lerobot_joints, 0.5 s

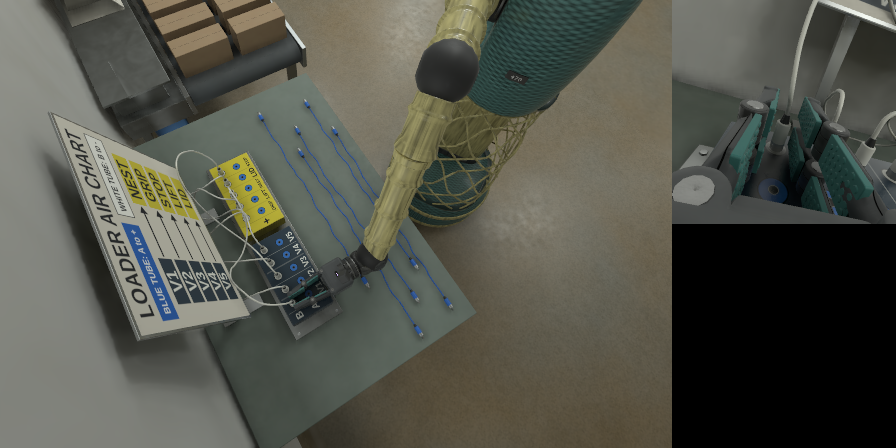R joints 110 -4 3 80 42 67 159, 1038 -275 909, 84 -54 0, -54 -84 1, 21. Torso joints 609. Base. Camera 1116 -165 1809, -32 -12 -94, -45 89 4
{"j1.pos": 110.5, "j2.pos": -4.3, "j3.pos": 2.5, "j4.pos": 79.7, "j5.pos": 41.5, "j6.pos": 66.6, "j7.pos": 159.2, "grip.pos": 19, "t1.pos": 609.0, "forward.pos": 0.0, "left.pos": 0.0, "turn_left.pos": 0.0}

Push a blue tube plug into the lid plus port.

{"j1.pos": 112.3, "j2.pos": -4.0, "j3.pos": 4.1, "j4.pos": 83.1, "j5.pos": 41.1, "j6.pos": 68.6, "j7.pos": 159.3, "grip.pos": 19, "t1.pos": 608.8, "forward.pos": 0.0, "left.pos": 0.0, "turn_left.pos": 0.0}
